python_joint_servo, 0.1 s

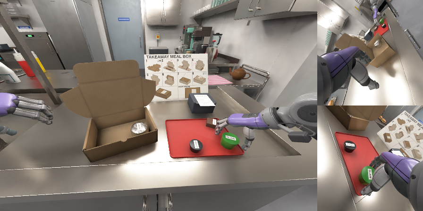R joints 116 107 -89 128 94 -50 -7, 378 -359 932, 0 0 -100, 89 46 0, 80, tips 15 0 125, 21 95 125, 4 94 125, -13 95 122. L joints 98 76 -48 101 119 -72 -61, 497 289 1050, 32 -10 -94, -17 97 -16, 75, tips 15 -2 124, 21 -92 126, 4 -92 126, -12 -92 122. Torso joints 376. Base. Head -14 34. Camera 189 -22 1273, 80 -20 -56, -25 -97 0
right.servo_j([2.033, 1.861, -1.554, 2.240, 1.633, -0.880, -0.124])
right.gripper.move(0.080)
right.move_thumb(0.015, 0.000, 0.125)
right.move_index(0.021, 0.095, 0.125)
right.move_middle(0.004, 0.094, 0.125)
right.move_ring(-0.013, 0.095, 0.122)
left.servo_j([1.714, 1.328, -0.839, 1.763, 2.070, -1.257, -1.068])
left.gripper.move(0.075)
left.move_thumb(0.015, -0.002, 0.124)
left.move_index(0.021, -0.092, 0.126)
left.move_middle(0.004, -0.092, 0.126)
left.move_ring(-0.012, -0.092, 0.122)
torso.move(0.376)
base.move(0.000, 0.000, 0.000)
head.move(-0.249, 0.599)

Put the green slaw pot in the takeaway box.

right.servo_j([2.028, 1.862, -1.560, 2.241, 1.627, -0.868, -0.124])
right.move_thumb(0.015, -0.001, 0.125)
right.move_middle(0.004, 0.095, 0.125)
left.move_thumb(0.015, -0.001, 0.124)
